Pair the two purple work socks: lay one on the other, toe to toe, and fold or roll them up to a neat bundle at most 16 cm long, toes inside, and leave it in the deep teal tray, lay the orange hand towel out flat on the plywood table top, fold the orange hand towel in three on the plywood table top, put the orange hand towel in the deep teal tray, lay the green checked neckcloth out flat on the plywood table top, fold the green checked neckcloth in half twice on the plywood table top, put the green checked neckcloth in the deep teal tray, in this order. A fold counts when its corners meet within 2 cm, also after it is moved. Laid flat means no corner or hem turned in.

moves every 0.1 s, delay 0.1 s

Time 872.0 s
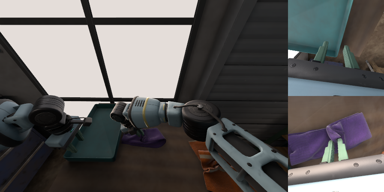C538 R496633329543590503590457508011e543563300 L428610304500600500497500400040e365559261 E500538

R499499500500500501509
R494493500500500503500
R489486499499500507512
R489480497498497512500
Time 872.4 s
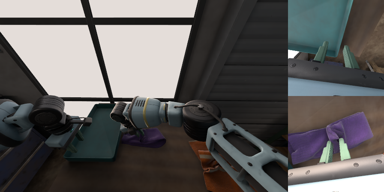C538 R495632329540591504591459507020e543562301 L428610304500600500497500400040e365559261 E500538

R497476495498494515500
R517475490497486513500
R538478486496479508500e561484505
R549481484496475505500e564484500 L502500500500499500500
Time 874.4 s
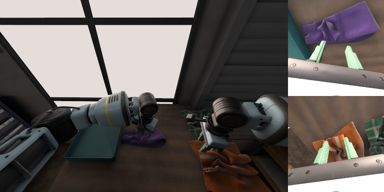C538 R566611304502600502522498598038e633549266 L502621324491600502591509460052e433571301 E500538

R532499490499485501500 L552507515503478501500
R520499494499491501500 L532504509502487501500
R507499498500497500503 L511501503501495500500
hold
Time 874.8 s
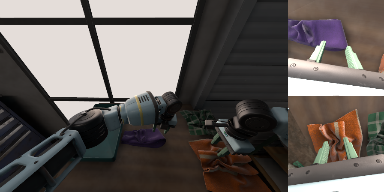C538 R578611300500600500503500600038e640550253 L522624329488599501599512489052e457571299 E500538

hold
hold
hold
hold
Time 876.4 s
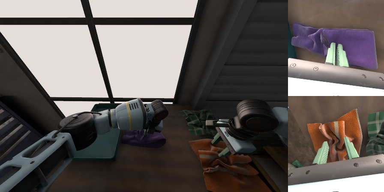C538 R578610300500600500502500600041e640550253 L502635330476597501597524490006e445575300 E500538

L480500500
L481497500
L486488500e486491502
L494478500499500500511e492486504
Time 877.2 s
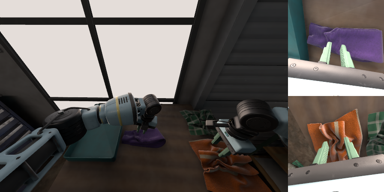C538 R578610300500600500502500600041e640550253 L498626330478598501597522490031e438571301 E500538

L559497497500500493500
L556497497501500493500e544494493
L534498499501500496500
hold
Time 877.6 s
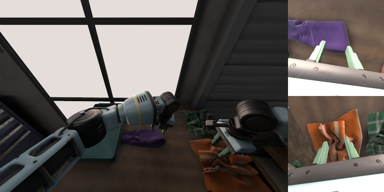C538 R578610300500600500502500600041e640550253 L522624329488599501599512490054e457570299 E500538

L500501500
R499500500
L500502500
L500514500
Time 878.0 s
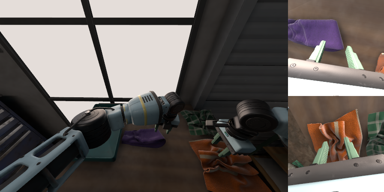C538 R578611300500600500503500600041e640550253 L525624329489599501599511490054e460569299 E500538

L499527500
L499530500
L499527500
L500521500
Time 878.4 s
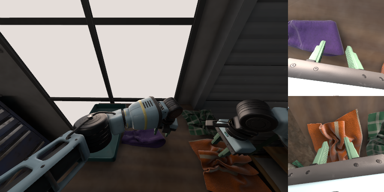C538 R578611300500600500502500600041e640550253 L524633329489599501599511490054e460574297 E500538

L500516500500501499490
L497509500
L494505501500500500486
L494506501
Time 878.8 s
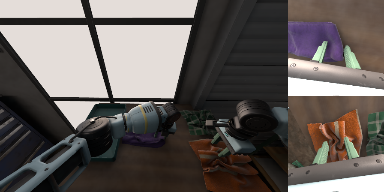C538 R578611300500600500502500600041e640550253 L524639329489599501599511489044e460577296 E500538

L495506500500500499490
L493506500
L493507500499500499490
L492508501499499500490
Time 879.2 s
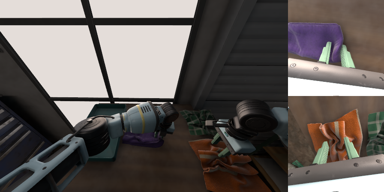C538 R578611300500600500502500600041e640550253 L522639330489599502599511489025e458577297 E500538

L493508500499499500491
L491508501499500500492
L491509501500500500494
L493509500500500500495
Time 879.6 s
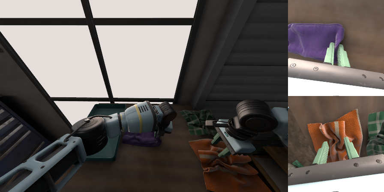C538 R578611300500600500502500600041e640550253 L520639330490599501599511489010e455578298 E500538

L495507500
L496493501e496493503
L496479501
L497480501
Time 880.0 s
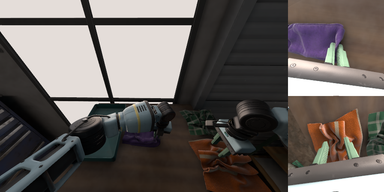C538 R578611300500600500502500600041e640550253 L519637330490599501599510489008e454577298 E500538

L499491499
hold
hold
hold
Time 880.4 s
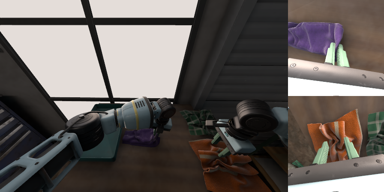C538 R578611300500600500502500600041e640550253 L518632330490599501599511489008e452574299 E500538

hold
L492495500498499487500
L484489500497497473500
R499500500 L477486501496497467500
L476484501497497466500
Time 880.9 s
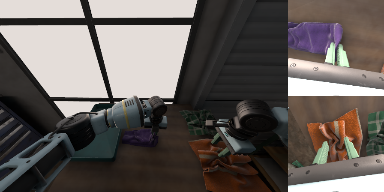C538 R578611300500600500502500600041e640550253 L514630330508600499599492491007e439578299 E500538

L476483501497497466500
L473483501498497468500e437522470
L466490501499496475500e446516469
L460498501499496484500
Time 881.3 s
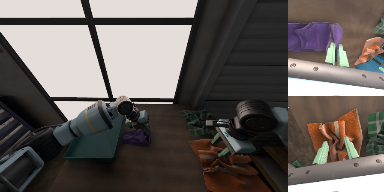C538 R578611300500600500502500600041e640550253 L504623330554584497584445496007e410588290 E500538

L461507501499496496500
L466514501499497505500
L474519501500498508500
L482521501500498507507
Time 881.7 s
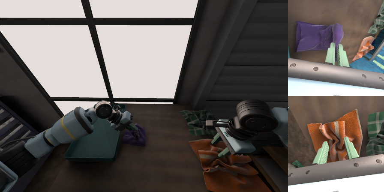C538 R578611300500600500502500600041e640550253 L487625331563578501578437501007e395590280 E500538

L491513501500499504500
hold
hold
L499499500500500501511
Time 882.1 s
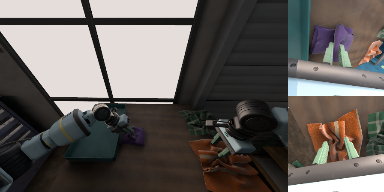C538 R578611300500600500502500600041e640550253 L483630331557582501582443502014e394591279 E500538

L494494500500500504500
L489487499500500508509
L490481499500501517500
L496480498500502525512
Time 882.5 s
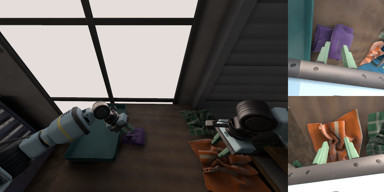C538 R578611300500600500502500600041e640550253 L480627331552585502585447502034e393588280 E500538

L512484497500504531500
L527491496501506533514e562472541
L535495496501508534500e576472537
L534496496501507532500e578472527
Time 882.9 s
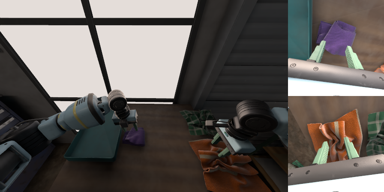C538 R578611300500600500502500600041e640550253 L485621330513599500599487497060e409577295 E500538

L522496497501504520500e551480514
hold
hold
hold
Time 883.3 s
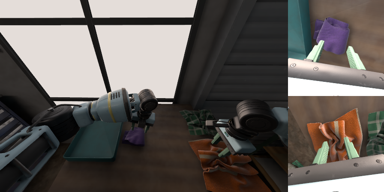C538 R578611300500600500502500600041e640550253 L494619328482598501598518490060e431568302 E500538

hold
hold
L502517500
L503533500501501500500
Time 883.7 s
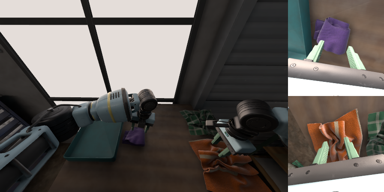C538 R578611300500600500502500600041e640550253 L494619328483599501598517490060e431569302 E500538

L504539499
L504534500
L502528500
L500520500500500500488
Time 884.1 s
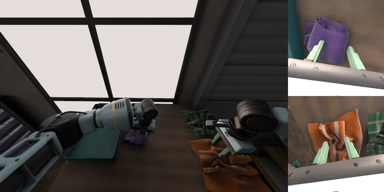C538 R578611300500600500502500600041e640550253 L495634328483598502598517490060e433576300 E500538

L497511500
L494506500500500499477
L494507500
L495508500499500499490
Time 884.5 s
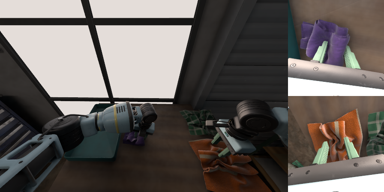C538 R578611300500600500502500600041e640550253 L494638329482598503598518490039e433578299 E500538

L493509500499500499490e493501499
L493510500500500499490
L492510500499500499490
L492511500499500499490
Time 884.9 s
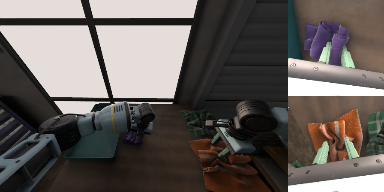C538 R578611300500600500502500600041e640550254 L492638329482598503598518490024e430577300 E500538

L491512500499500499490
L491512500499500499490
L491512500499499500491
L493511499499499500492
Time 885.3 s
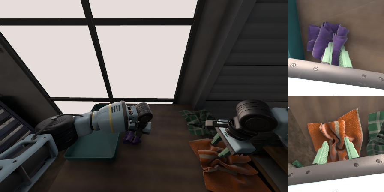C538 R578611300500600500502500600041e640550254 L490638330483599503598517489017e428577300 E500538

L494502499499500500492
L495491499498500500492
L496482500499500500493
L498478500500500500493
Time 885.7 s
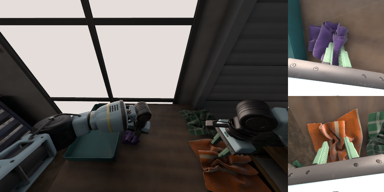C538 R578611300500600500502500600041e640550253 L489636329483599502598517490014e427576299 E500538

L500484499500500500493
hold
hold
hold
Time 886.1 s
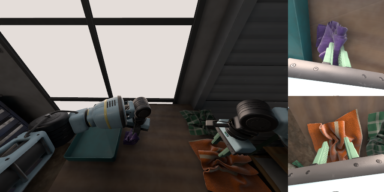C538 R578611300500600500502500600041e640550253 L488630329483599502598517490013e426574300 E500538

hold
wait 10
L495483505499500497500
L490465510499500494500e482482502
L486457513499500493500e479478502
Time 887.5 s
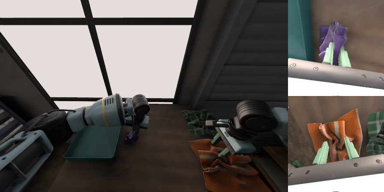C538 R578611300500600500502500600041e640550253 L487625330486599502599514490013e424573300 E500538

L486460514499502494500e482481500
L484463519501507496500e485481500
L481468525503512498500e487480500
L477476532506520502500
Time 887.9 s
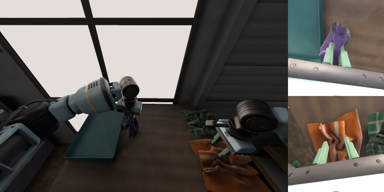C538 R578611300500600500502500600041e640550253 L480608338494600503598507483013e417564300 E500538

L475482537509527506500
L474489539511530509500
L476494539512531510500
L477496538512532511500
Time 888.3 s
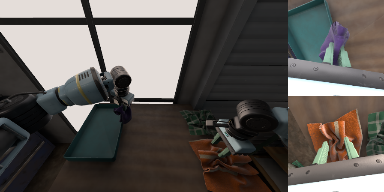C538 R578611300500600500502500600041e640550253 L470601353489597520583520449013e412557300 E500538

L477496537512532511500e485491495
L478496536512532510500e483492494
L477496536512531510500
L476496538512532510500
